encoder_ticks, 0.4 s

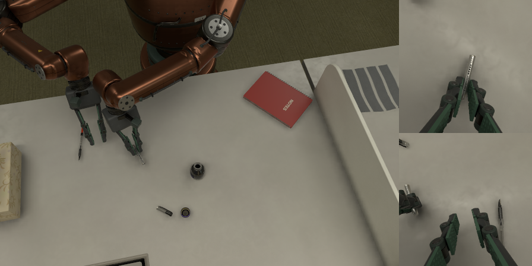R joints 24 77 -7 119 -116 74 31, 580 -358 61, 54 4 -84, 13 -99 3, 27. L joints 99 -6 -59 41 -125 92 83, 632 -241 37, 29 11 -95, 34 -94 0, 11. Torso joints 247. Camera 1187 -152 1138, -46 11 -88, 19 98 2
2320,2923,1970,3407,727,2894,2397,27,3171,1981,1374,2518,623,3095,2996,11,247

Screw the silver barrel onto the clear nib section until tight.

2353,2941,1943,3156,1044,2891,1629,27,3157,2124,1383,2729,665,3183,3037,9,246
